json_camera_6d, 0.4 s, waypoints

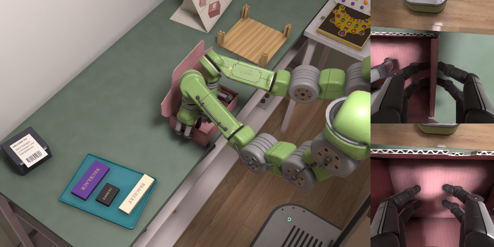R 82 -50 1727, -4 60 80, -51 68 -53, 44, tips 18 -30 146, 18 30 146, -18 29 146, -18 -30 146. L 14 27 1639, -3 60 80, -54 66 -52, 12, tips 19 16 142, 18 -13 142, -18 -13 142, -18 15 142. Base. Camera 1365, 3 -60 -80
{"right": {"position": [0.082, -0.050, 1.727], "rotation": [0.861, 0.426, -0.278, -0.507, 0.679, -0.530], "gripper": 0.044, "thumb": [0.018, -0.030, 0.146], "index": [0.018, 0.030, 0.146], "middle": [-0.018, 0.029, 0.146], "ring": [-0.018, -0.030, 0.146]}, "left": {"position": [0.014, 0.027, 1.639], "rotation": [0.842, 0.446, -0.303, -0.538, 0.662, -0.521], "gripper": 0.012, "thumb": [0.019, 0.016, 0.142], "index": [0.018, -0.013, 0.142], "middle": [-0.018, -0.013, 0.142], "ring": [-0.018, 0.015, 0.142]}, "base": [0.000, 0.000, 0.000]}

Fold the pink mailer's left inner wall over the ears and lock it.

{"right": {"position": [0.084, -0.042, 1.737], "rotation": [0.860, 0.424, -0.285, -0.510, 0.679, -0.528], "gripper": 0.056, "thumb": [0.018, -0.030, 0.146], "index": [0.018, 0.040, 0.148], "middle": [-0.018, 0.030, 0.146], "ring": [-0.018, -0.035, 0.148]}, "left": {"position": [0.021, -0.018, 1.601], "rotation": [0.842, 0.442, -0.308, -0.537, 0.732, -0.418], "gripper": 0.042, "thumb": [0.019, 0.029, 0.146], "index": [0.018, -0.029, 0.146], "middle": [-0.018, -0.029, 0.146], "ring": [-0.018, 0.030, 0.146]}, "base": [0.000, 0.000, 0.000]}
